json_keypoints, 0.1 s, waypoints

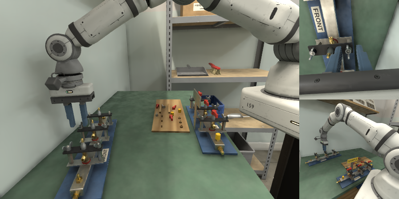R 753 -119 104, 0 0 -100, 99 -14 0, 27. Base. Camera 643 373 320, -23 -92 -31, -97 25 -3
{"arm": {"points": [753.6, -119.3, 224.1, 729.8, -115.8, 104.2, 776.6, -122.6, 104.0]}, "base": [0.0, 0.0, 0.000]}

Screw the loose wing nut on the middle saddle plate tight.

{"arm": {"points": [767.6, -107.9, 223.8, 743.8, -104.6, 103.9, 790.7, -111.3, 103.8]}, "base": [-0.6, 0.0, 0.000]}
